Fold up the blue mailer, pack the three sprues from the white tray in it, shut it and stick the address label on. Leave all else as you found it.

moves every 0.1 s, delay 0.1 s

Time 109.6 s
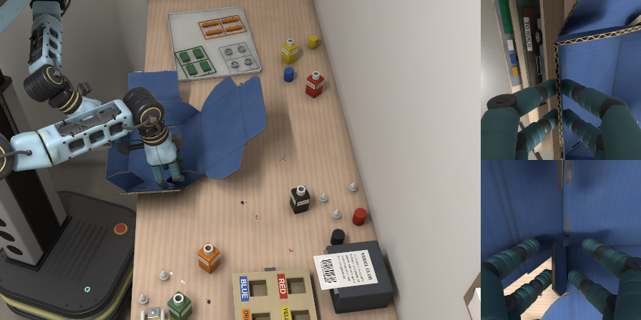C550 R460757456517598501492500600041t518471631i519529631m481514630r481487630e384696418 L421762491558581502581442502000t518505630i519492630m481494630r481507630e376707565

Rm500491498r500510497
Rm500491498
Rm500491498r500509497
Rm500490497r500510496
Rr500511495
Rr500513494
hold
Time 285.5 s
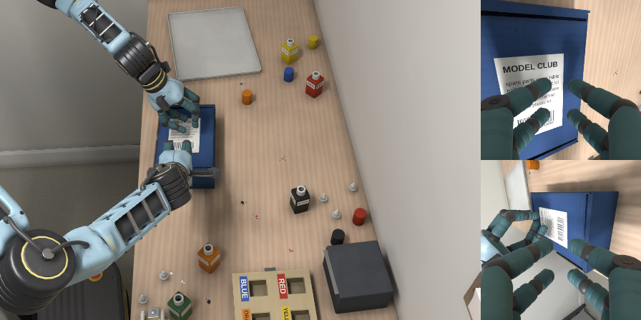C550 R467736449500559581501581441014t519485631i519516631m481515631r481485631e428672346 L468746487547588501588453501015t519514631i519484632m481482632r481515631e389687541

L499513485
L498515490
L498514494
L498513497
L499512499
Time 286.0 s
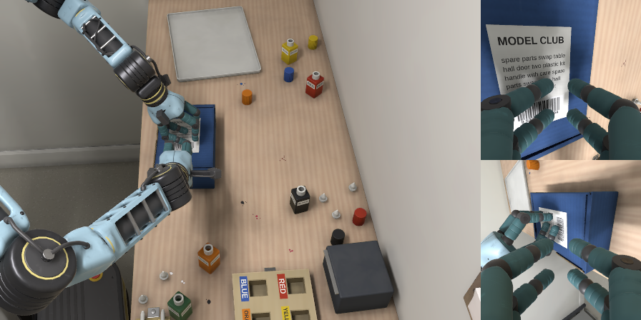C550 R467736449500559581501581441014t519485631i519516631m481515631r481485631e428672346 L469750481546589501589454500013t519514631i519485631m481485631r481515631e392690536

L499509500
hold
Li500495502m500495502
R501500501 Li500494503m500493503
Li500492504m500492504
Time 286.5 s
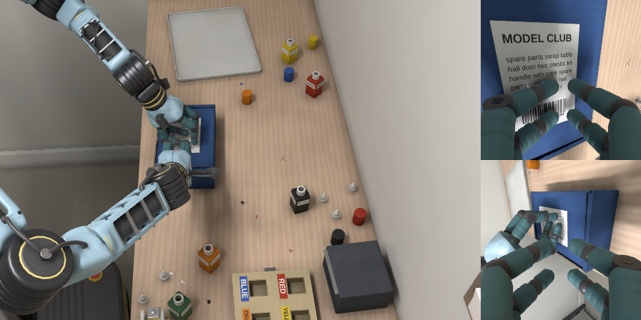C550 R466736449500559581501581441014t519485631i519516631m481515631r481485631e429672346 L468752481547588501588453500008t519514631i519490629m481491629r481515631e391690536

Li500491504m500491504
Li500490504m500490505
Li500489504m500489505
Rt500493500i500506500m500507500r500494500 L500504501t500506500i500482504m500482504r500506500
R499497500t500482500i500518500m500519500r500482500 L500497501t500518500i500467502m500466502r500518500
R498494499t500481500i500519500m500520500r500481500 L498489502t500520500i500459500m500458500r500520500
R497491499r500485500 L494484506i500458499m500457499
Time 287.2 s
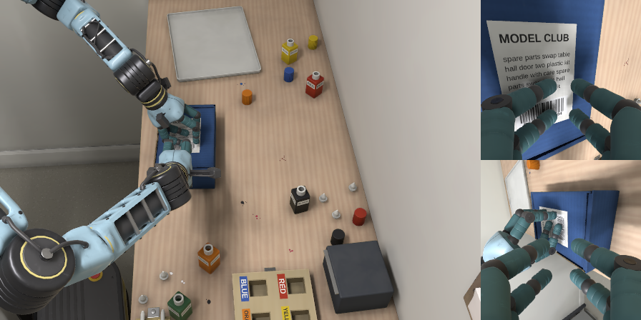C550 R467736449500559581501581441020t519482631i519518631m481518631r481482631e429672346 L469752481547588501588453500013t519517631i519488630m481488630r481517631e392690536

R495490499 L489483512i500465497m500464497
R494490499m500503500 L485479519i500475496m500474496
R495490499 L481474525i500490498m500486497
R495490499 L479470529i500513502m500511502
R496490499 L478469530i500520503m500520503
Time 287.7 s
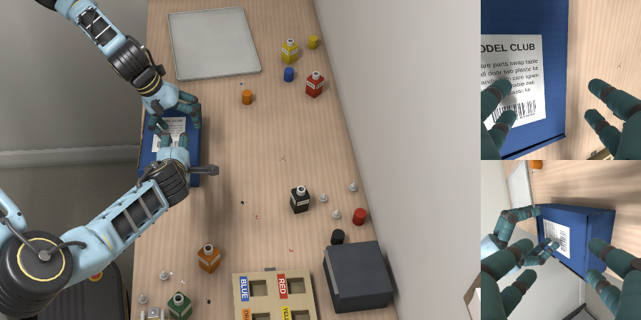C550 R466732448500559581501581441054t519465631i519535631m481535631r481465631e428670344 L465744485546589501589454500076t519535631i519443628m481442628r481535631e389687542

R496490499e502492497 L477469531i500519502m500521503
R496491499 L478470529
L483478521
L490487512m500503500
R498498499
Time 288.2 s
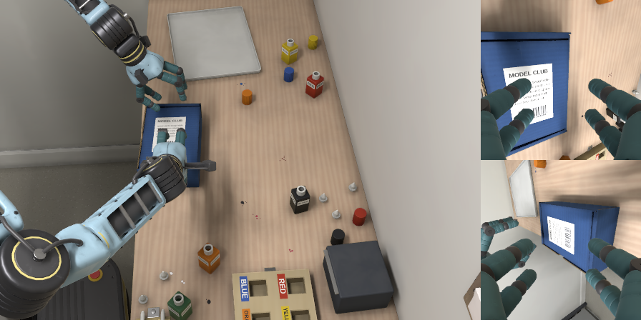C550 R465729448500559581501581441054t519465631i519535631m481535631r481465631e428667342 L457733496547588501588453501056t519535631i519463631m481462631r481535631e381680554

R499499499
hold
hold
hold
hold
